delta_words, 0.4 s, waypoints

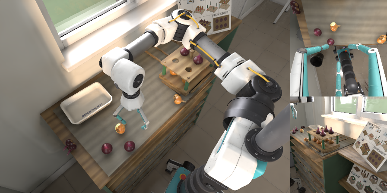R -51 732 373, 1 100 0, 97 -1 23, 77, tips 0 -45 200, 39 22 199, -39 23 199. Base. Camera 969, -1 83 56, 100 1 0

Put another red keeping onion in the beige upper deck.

R left 35 down 94 near 41 tipleft 1 open 1t500500500i501500500m499500500 B500500500
